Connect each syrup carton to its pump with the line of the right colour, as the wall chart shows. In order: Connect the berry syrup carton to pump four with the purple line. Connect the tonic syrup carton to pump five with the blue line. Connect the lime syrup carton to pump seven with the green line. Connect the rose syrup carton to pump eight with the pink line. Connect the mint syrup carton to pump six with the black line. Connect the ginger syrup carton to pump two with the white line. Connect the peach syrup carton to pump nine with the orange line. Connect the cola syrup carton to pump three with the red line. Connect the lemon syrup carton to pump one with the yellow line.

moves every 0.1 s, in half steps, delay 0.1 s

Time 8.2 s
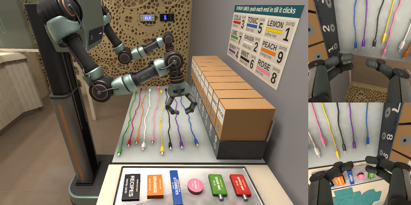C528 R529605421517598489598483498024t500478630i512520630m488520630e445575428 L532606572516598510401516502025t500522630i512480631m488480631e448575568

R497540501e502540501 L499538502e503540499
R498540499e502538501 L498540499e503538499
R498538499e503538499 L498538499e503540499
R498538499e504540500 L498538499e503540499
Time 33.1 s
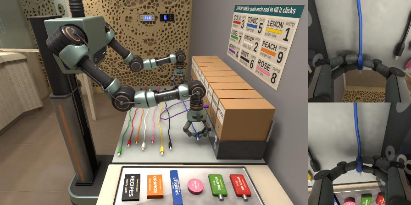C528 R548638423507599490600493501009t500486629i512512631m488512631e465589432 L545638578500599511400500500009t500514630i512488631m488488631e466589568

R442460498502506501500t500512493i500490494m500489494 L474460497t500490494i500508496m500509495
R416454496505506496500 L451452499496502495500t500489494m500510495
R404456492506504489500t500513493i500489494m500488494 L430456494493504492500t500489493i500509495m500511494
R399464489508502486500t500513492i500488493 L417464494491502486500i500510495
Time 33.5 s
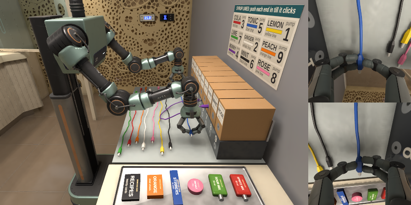C528 R538631422508599491600492498009t500486629i512512631m488512631e456595431 L541631578502600509400502501008t500514630i512488631m488488631e461593570

R398470486510500485500m500487493 L405470495490500481500
R397472485513500484500 L396474494488500480500t500488492i500510494m500512493
R395472484517500493500t500514491i500487492 L394474491481500490500
R397474485522498505500 L398472491477500501500t500487491i500511493
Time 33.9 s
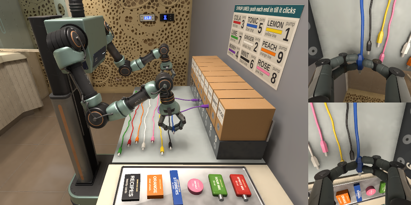C528 R517625420520598498598480497008t500486629i512512631m488512631e435604418 L522625576516599502401515502008t500514630i512489631m488489631e441601582

R405474487522496510500t500515490i500486492m500486492 L407474491481502506500
R415472489517498511500 L414474490491502504500t500486491i500512493m500513493
R422470490512498511500 L421470491499500502500
R434458492508498511500t500516489i500485491m500485491 L433456494497500501500t500485490i500513492m500514492
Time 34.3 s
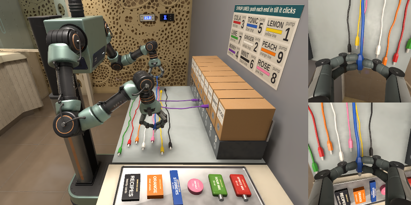C528 R495618418515598511599485496008t500486629i512512631m488512631e416589385 L500618574515598491401515501008t500514630i512489631m488489631e422592606

R450434496504498509500 L453436495492502502500
R484422500504492502500 L483426493487508502500
R524426506511482492500t500518488i500484490m500484490 L524428490484520496500t500484489i500514491m500515491
R554444513510472481500 L554444484489530487500
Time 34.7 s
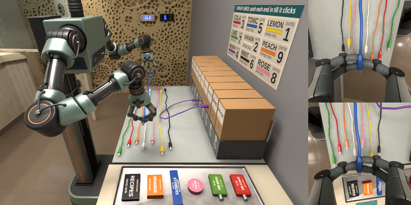C528 R487607417511598514599489498008t500486629i512512631m488512631e416574371 L492607572515598487401515503008t500514630i512489631m488489631e421578620

R566472517499464472500 L566472479503536477500t500483488m500516490
R568492521490462467500t500519486i500483488m500483489 L568492475514538469500
R570498522486462467500 L569498473521538466500t500482487i500515490
R572500523482460470500 L571500474528538465500
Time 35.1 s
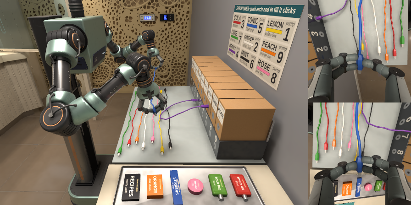C528 R501600421524595519593472522008t500487629i512512631m488512631e424582378 L505600568525595482408529527008t500514630i512489631m488489631e432587610

R572502523482460474500 L571504474535538464500
R581504523481456476500 L579504472537542470500t500481486i500516489m500517489
R591504524479450480500 L590502469538548480500
R594504528475448482500 L592504468534552491500
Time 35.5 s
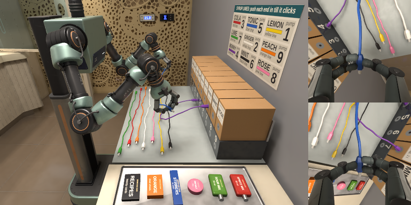C528 R520601426538591517572460557008t500487629i512512631m488512631e440597406 L524601561545589493433538564007t500514630i512489631m488489631e443603573

R582502528468454483500 L583504472527546501500
R558500522471466487500 L561502480518534505500
R524498511483484493500 L524498493508516502500
hold
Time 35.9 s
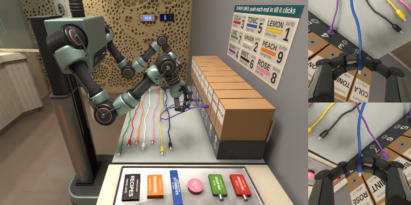C528 R536602431541590513549467581008t500487629i512512631m488512631e449598420 L539602556542590495455526585008t500514630i512489631m488489631e453599562

L496496500501500498500
hold
hold
hold
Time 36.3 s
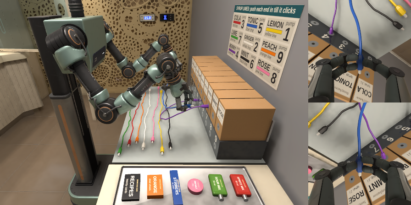C528 R536601431542590511547468582008t500487629i512512631m488512631e449598422 L540601556543590496457525587008t500514630i512489631m488489631e454599561

R499498502 L497498501
R499496502 L497498501
R499496502 L499498502
hold
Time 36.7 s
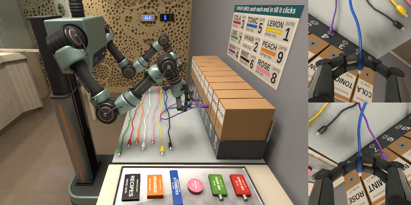C528 R536602431542590511547468582008t500487629i512512631m488512631e449598422 L540602556543590496457525587008t500514630i512489631m488489631e454599561

Rt500518487
L497498501
hold
B500502500
